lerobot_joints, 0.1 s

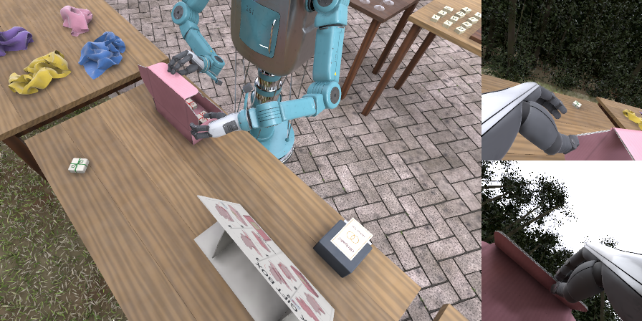R joints 47 20 -89 95 -81 -87 104, 526 -41 1006, 100 -1 -9, 9 0 100, 0, tips 15 39 124, 21 51 124, 4 51 125. L joints 34 31 -12 89 76 -52 33, 601 194 995, 11 -89 -44, -99 -12 0, 44, tips 15 -17 124, 21 -76 125, 4 -76 125. Torso joints 315. Base. Camera 948 681 1669, -42 -36 -83, -71 71 4
{"right_j1.pos": 47.3, "right_j2.pos": 19.9, "right_j3.pos": -88.6, "right_j4.pos": 95.1, "right_j5.pos": -81.2, "right_j6.pos": -86.9, "right_j7.pos": 104.2, "right_grip.pos": 0, "right_thumb_x.pos": 15.4, "right_thumb_y.pos": 38.9, "right_thumb_z.pos": 124.0, "right_index_x.pos": 20.8, "right_index_y.pos": 50.6, "right_index_z.pos": 123.8, "right_middle_x.pos": 3.9, "right_middle_y.pos": 51.5, "right_middle_z.pos": 125.2, "left_j1.pos": 34.2, "left_j2.pos": 31.3, "left_j3.pos": -11.8, "left_j4.pos": 88.9, "left_j5.pos": 75.7, "left_j6.pos": -51.9, "left_j7.pos": 32.9, "left_grip.pos": 45, "left_thumb_x.pos": 15.3, "left_thumb_y.pos": -17.5, "left_thumb_z.pos": 124.2, "left_index_x.pos": 21.3, "left_index_y.pos": -75.9, "left_index_z.pos": 125.3, "left_middle_x.pos": 4.0, "left_middle_y.pos": -76.3, "left_middle_z.pos": 125.1, "t1.pos": 315.1, "forward.pos": 0.0, "left.pos": 0.0, "turn_left.pos": 0.0}

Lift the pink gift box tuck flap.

{"right_j1.pos": 47.1, "right_j2.pos": 19.7, "right_j3.pos": -88.5, "right_j4.pos": 95.0, "right_j5.pos": -80.4, "right_j6.pos": -86.6, "right_j7.pos": 104.1, "right_grip.pos": 0, "right_thumb_x.pos": 19.1, "right_thumb_y.pos": 67.0, "right_thumb_z.pos": 110.7, "right_index_x.pos": 19.5, "right_index_y.pos": 35.4, "right_index_z.pos": 115.9, "right_middle_x.pos": 5.0, "right_middle_y.pos": 38.7, "right_middle_z.pos": 118.2, "left_j1.pos": 34.3, "left_j2.pos": 31.2, "left_j3.pos": -11.8, "left_j4.pos": 88.8, "left_j5.pos": 75.7, "left_j6.pos": -51.9, "left_j7.pos": 32.8, "left_grip.pos": 45, "left_thumb_x.pos": 15.4, "left_thumb_y.pos": -17.4, "left_thumb_z.pos": 124.2, "left_index_x.pos": 21.8, "left_index_y.pos": -75.8, "left_index_z.pos": 125.2, "left_middle_x.pos": 4.2, "left_middle_y.pos": -75.7, "left_middle_z.pos": 125.1, "t1.pos": 314.9, "forward.pos": 0.0, "left.pos": 0.0, "turn_left.pos": 0.0}
